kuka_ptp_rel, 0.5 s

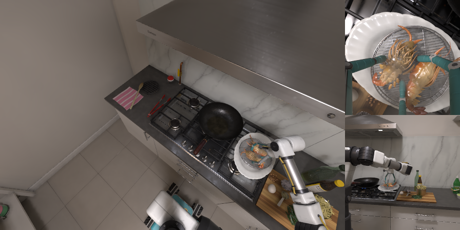R joints 65 43 -64 97 78 -95 50, 612 -206 98, 0 14 -99, 100 -2 0, 76, tips 0 -49 199, 40 22 199, -33 19 199. Torso joints 467. Base. Camera 33 35 1074, 42 34 -84, 63 -78 -1

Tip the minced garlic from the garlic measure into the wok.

PTP_REL {A1 1.65, A2 3.38, A3 1.60, A4 4.49, A5 1.92, A6 0.06, A7 3.77}
GRIP(78.0)
SET_thumb({thumb_x 0.0, thumb_y 6.0, thumb_z -0.1})
SET_index({index_x -2.4, index_y -0.2, index_z 0.3})
